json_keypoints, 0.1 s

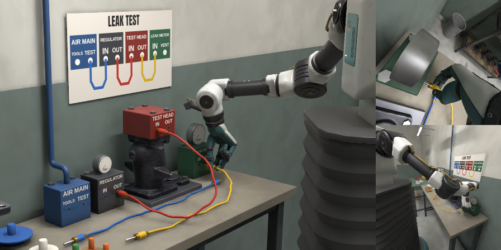R 335 -528 853, 22 30 -93, -69 -62 -36, 8, tips 15 36 124, 24 58 125, 6 58 125, -10 43 56, -22 41 51. Base. Camera 429 1334 1411, -1 -97 -22, -100 0 1
{"arm": {"points": [308.6, -564.1, 964.4, 344.6, -519.9, 857.9, 325.5, -537.0, 847.9], "thumb": [15.5, 35.5, 123.8], "index": [23.9, 58.4, 125.2], "middle": [6.5, 57.7, 124.9], "ring": [-10.1, 43.4, 55.8], "little": [-21.8, 41.5, 51.3]}, "base": [0.0, 0.0, 0.000]}

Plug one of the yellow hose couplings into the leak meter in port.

{"arm": {"points": [312.8, -567.2, 964.6, 346.2, -525.3, 856.8, 332.4, -537.8, 849.5], "thumb": [22.3, 81.5, 95.7], "index": [19.0, 34.2, 113.1], "middle": [4.4, 34.1, 110.8], "ring": [-10.2, 43.7, 55.6], "little": [-21.1, 40.6, 52.1]}}
